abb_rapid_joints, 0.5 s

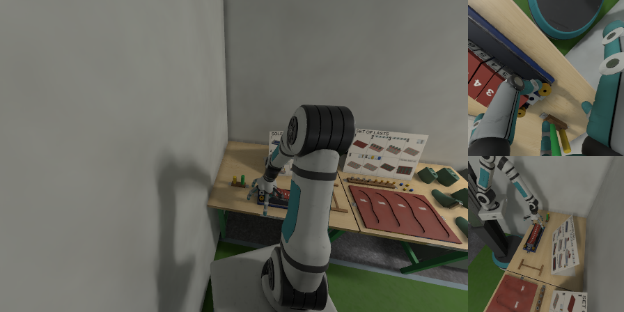R joints 17 25 126 11 33 -83, 453 -96 871, -2 12 -99, 56 82 8, 107, tips 0 -24 146, 112 -36 129, 47 65 148, -47 65 147, -111 -36 130. Torso joints 683. Base. Camera 22 167 1634, 70 -16 -69, -23 -97 0
MoveAbsJ [17.5,24.9,125.7,11.1,33.0,-83.0], vmax, fine, tool0;
g_MoveTo 107.1;
Set_thumb [0.0,-24.5,146.4];
Set_index [111.7,-36.1,129.2];
Set_middle [47.1,64.7,147.5];
Set_ring [-47.1,64.8,147.2];
Set_little [-111.0,-36.4,129.6];
Set_torso [683.2];
Set_base [0.0,0.0,0.0];

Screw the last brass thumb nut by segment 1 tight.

MoveAbsJ [16.7,21.7,126.5,8.6,34.4,-72.6], vmax, fine, tool0;
g_MoveTo 144.8;
Set_thumb [0.0,-24.4,146.4];
Set_index [111.3,-35.8,129.4];
Set_middle [64.9,89.4,133.5];
Set_ring [-64.9,89.5,133.2];
Set_little [-112.0,-36.7,129.3];
Set_base [-0.1,0.1,0.0];
